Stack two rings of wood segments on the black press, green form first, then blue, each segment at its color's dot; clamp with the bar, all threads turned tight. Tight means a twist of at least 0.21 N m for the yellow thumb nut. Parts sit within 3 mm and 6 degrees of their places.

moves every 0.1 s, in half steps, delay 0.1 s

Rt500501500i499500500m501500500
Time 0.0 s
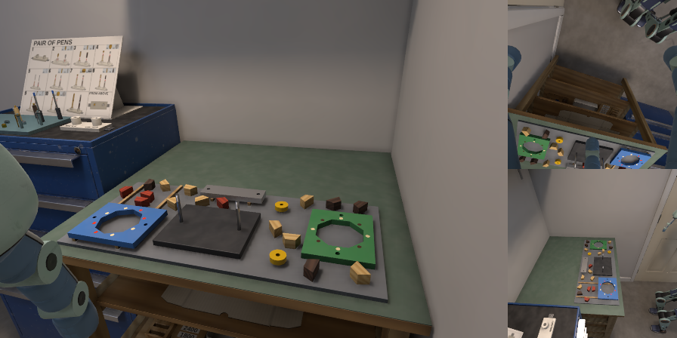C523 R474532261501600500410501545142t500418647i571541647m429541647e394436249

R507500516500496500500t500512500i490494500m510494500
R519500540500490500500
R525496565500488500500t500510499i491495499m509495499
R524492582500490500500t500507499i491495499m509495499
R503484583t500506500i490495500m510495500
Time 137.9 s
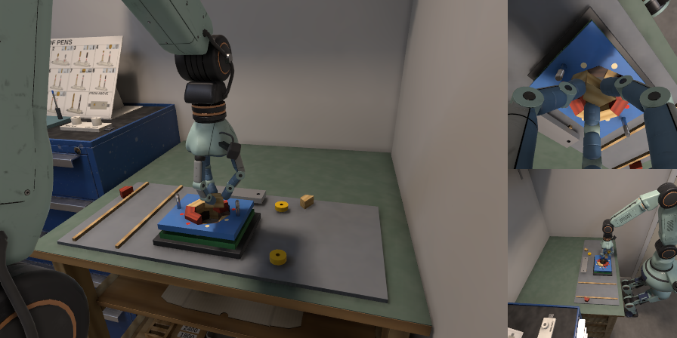C523 R475574391500600499400500494019t500484646i516509647m484509647e452461325

R494508499
R500500500501500502500
hold
Ri493497497m506499498
R500502500
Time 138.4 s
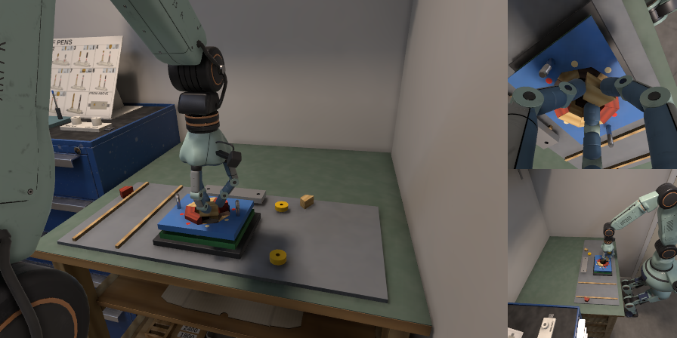C523 R472577391500600500402499482019t500484646i516509647m484509647e452461325

R502504499
R502508499500498500500
R496514501
R491516501
R494514502
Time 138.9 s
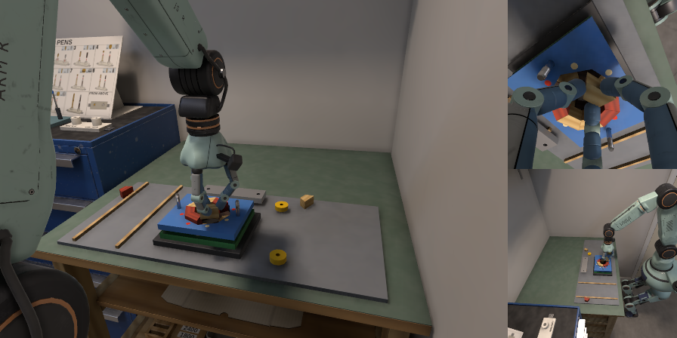C523 R472579391499600500402499481019t500484646i516509647m484509647e452462326

R497510499
R498508497
R499508496
R499514496
R499518498
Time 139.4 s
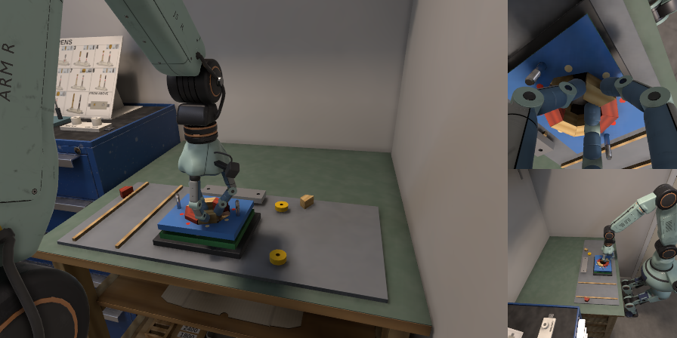C523 R471582391500600500402499481019t500484646i516509647m484509647e453462328

hold
R500504500
hold
hold
Rt500502499i495499498m505499498
Rt500501500i498500500m502500500
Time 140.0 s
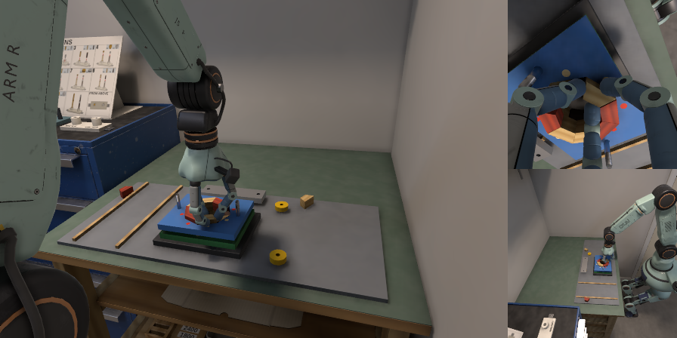C523 R471584390499600499402499481019t500484646i516509646m484509647e453463329

Rt500499500i501500500m499501500
Rt500497500i503502500m497502500
Rt500495500i504502500m496502500
hold
Rm499501500
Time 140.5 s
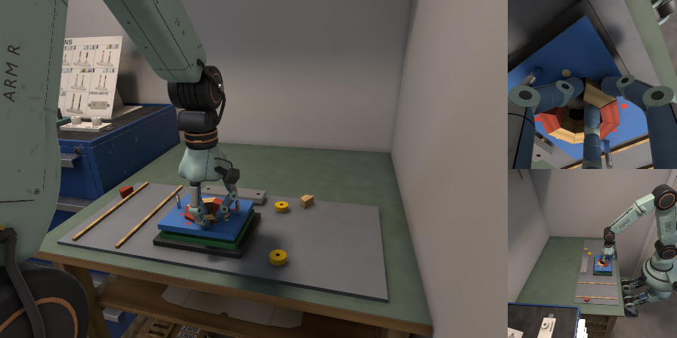C523 R471584390499600500402499481026t500481646i517510646m480511647e453463329

Ri503502500
R503494501500502500500i503502501
R508468504500506500500
R519440511500516500500t500498500i500500501
R545432528500538500500i499500500
R571440544500558500500
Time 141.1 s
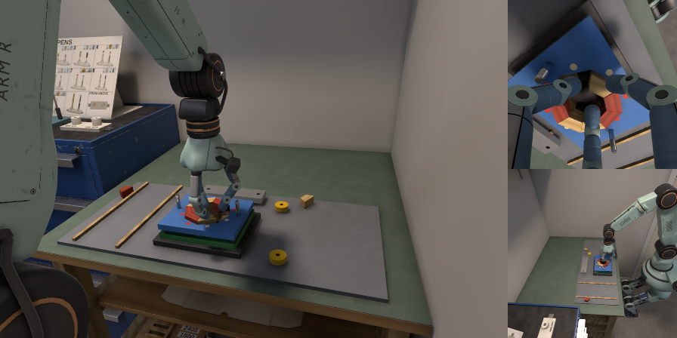C523 R473577392499600500401499487030t500478646i521512647m479512647e452462326

R584462554499568498500
R592484559499574498500
R595504559499574498500
R597516558501574497500
R594526558501572497500
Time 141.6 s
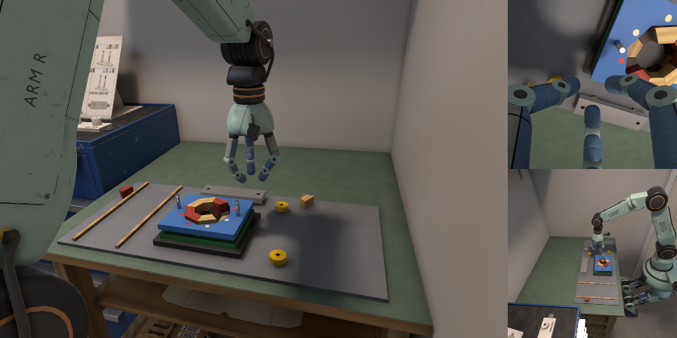C523 R496568406499600499413500549030t500477646i520512647m479512647e461468337

R591536557502568499500
R588548556502566499500
R582558551501560497500
R561562537501544497500
R537558523503528498500
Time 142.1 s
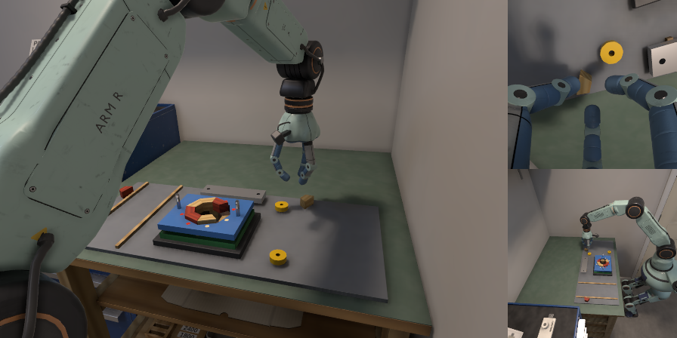C523 R521579421499600499460501591030t500477646i520512647m479512647e476486353

R515534512503512498500
R504512502
hold
R499500498500500500500
hold
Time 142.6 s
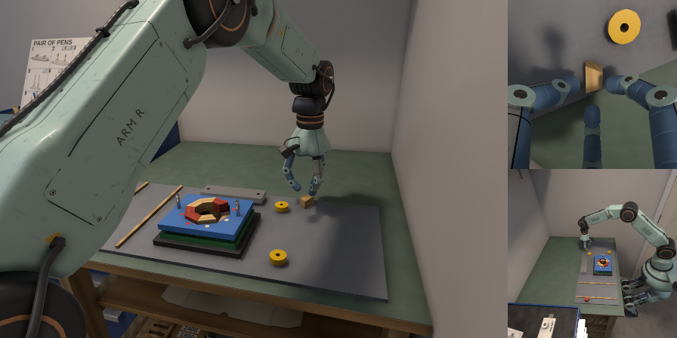C523 R526587424500600500472500596030t500477646i520512647m479512647e480492357

R498502501
R498512504
R498524504
R498528501
R497524499t500504501i496497500m505497500
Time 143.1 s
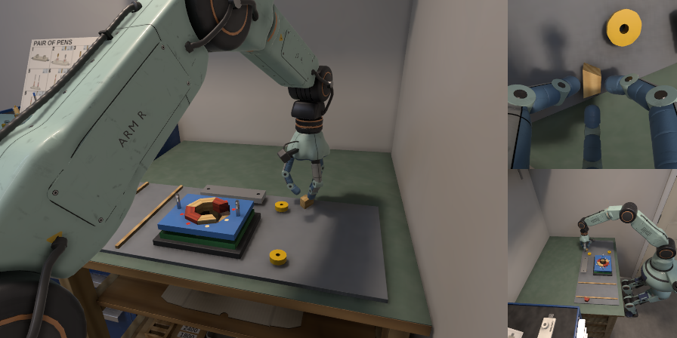C523 R525591424500600500472500596030t500477646i520512647m479512647e481493358

R498514501
R500506500t500505500i495497500m505497500
Rt500502499i499499499m502499499
R500502500t500504498i495497497m505497497
Rt500505498i494496497m506496497
